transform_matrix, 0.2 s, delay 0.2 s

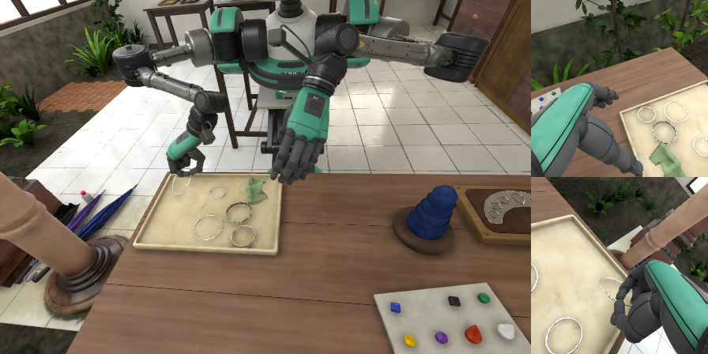R 496 -266 58, 1 -1 -100, 31 -95 1, 0, tips 17 39 106, 19 52 108, 6 45 64, -10 43 57, -21 41 52. L 570 -5 198, -2 -45 -89, -100 -1 3, 96, tips 15 12 123, 21 -106 124, 4 -106 125, -12 -107 122, -28 -104 102. Base. Camera 951 39 515, -70 -14 -70, -11 99 -9
right matrix: 0.952 0.307 0.007 0.496 0.307 -0.952 -0.011 -0.266 0.003 0.012 -1.000 0.058; gripper: 0.000; thumb: 0.017 0.039 0.106; index: 0.019 0.052 0.108; middle: 0.006 0.045 0.064; ring: -0.010 0.043 0.057; little: -0.021 0.041 0.052
left matrix: 0.020 -1.000 -0.022 0.570 -0.894 -0.008 -0.449 -0.005 0.449 0.029 -0.893 0.198; gripper: 0.096; thumb: 0.015 0.012 0.123; index: 0.021 -0.106 0.124; middle: 0.004 -0.106 0.125; ring: -0.012 -0.107 0.122; little: -0.028 -0.104 0.102
base: 0.000 0.000 0.000

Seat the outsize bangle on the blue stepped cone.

right matrix: 0.823 0.568 0.004 0.503 0.568 -0.823 -0.009 -0.245 -0.001 0.010 -1.000 0.092; thumb: 0.021 0.056 0.095; index: 0.023 0.034 0.094; middle: 0.006 0.045 0.063; ring: -0.010 0.043 0.056; little: -0.021 0.042 0.051
left matrix: 0.022 -0.999 -0.028 0.571 -0.859 -0.005 -0.511 -0.003 0.511 0.035 -0.859 0.193; index: 0.021 -0.105 0.124
